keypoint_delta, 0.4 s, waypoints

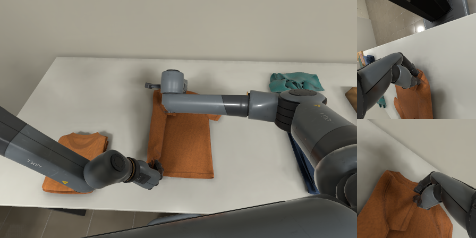R -11 591 513, 0 100 0, 25 0 97, 0, tips 17 45 121, 24 57 125, 6 57 125, -13 51 121. L -99 604 200, 3 73 68, -71 -46 53, 0, tips 14 -42 124, 24 -51 125, 6 -52 126, -13 -48 121. Base. Head -9 56. Camera 1442, 0 83 56, 100 0 0

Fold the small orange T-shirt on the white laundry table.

R511512499500501500501501500t504524488i498480491m500489495r500500500 L505505497500496505494500502t509464481i498520490m500514493r499499500 B500500500 E500499
